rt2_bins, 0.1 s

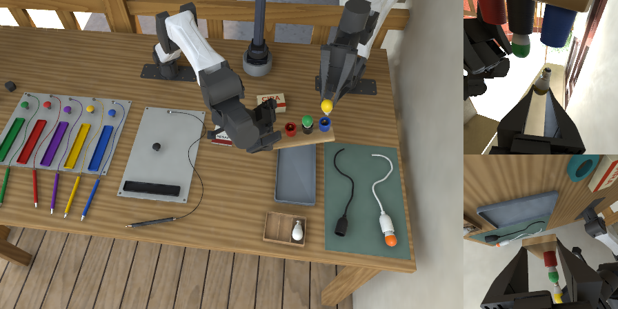R 396 58 133, -26 71 -66, -97 -20 17, 53. L 369 187 265, 96 -26 8, 25 96 12, 25. Camera 913 58 897, -51 -9 -85, -13 99 -3

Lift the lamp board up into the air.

0 128 128 128 128 128 128 109 128 128 128 128 128 128 176
